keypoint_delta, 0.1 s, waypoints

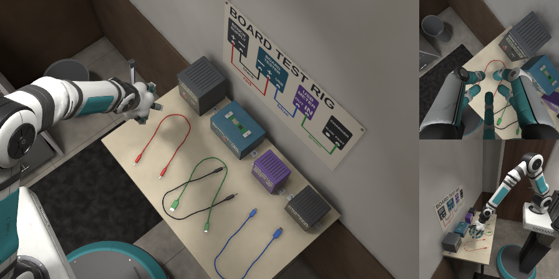R -200 1133 596, 12 91 40, 60 25 -76, 35, tips 0 -26 147, 24 -8 146, 15 21 147, -15 21 147, -24 -8 146. Base. Camera 1369, -1 92 39, 100 1 0

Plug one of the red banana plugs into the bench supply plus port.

R490579491542480524538484512t500500500i500500500m500500500r500500500l500500500 B500500500
